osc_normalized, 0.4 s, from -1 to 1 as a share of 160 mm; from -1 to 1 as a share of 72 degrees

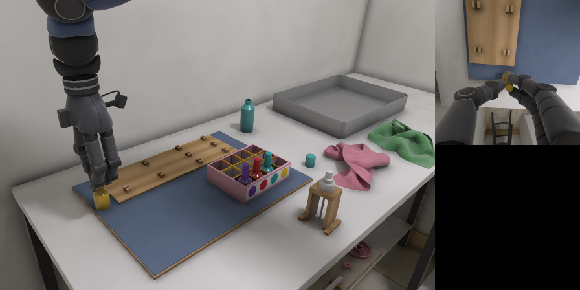R 706 338 84, -5 -1 -100, -92 -39 5, 4, tips 0 -15 177, 15 9 178, -15 13 178. Camera 65 333 486, 82 -32 -48, -35 -93 3

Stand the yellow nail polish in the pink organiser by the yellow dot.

[0.001, -0.047, 0.102, 0.000, 0.000, 0.000, 1.00, 0.000, 0.011, -0.002, 0.000, -0.007, 0.001, 0.000, -0.007, -0.001]
